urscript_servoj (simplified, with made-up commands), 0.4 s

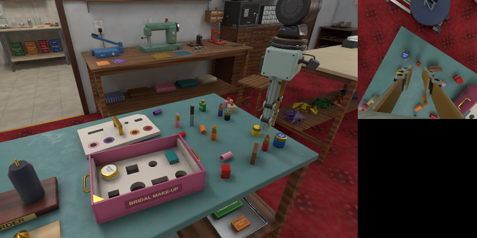R joints -18 43 125 3 11 -9, 623 191 117, 1 1 -100, -40 92 1, 34. Torso joints 235. Camera 228 739 478, 76 -41 -50, -47 -88 0
servoj([-0.3061, 0.7543, 2.1782, 0.0578, 0.1994, -0.1617])
rq_move(205)
set_torso([0.235])

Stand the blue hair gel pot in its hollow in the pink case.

servoj([-0.2171, 0.7813, 2.2387, -0.0022, 0.1223, -0.2951])
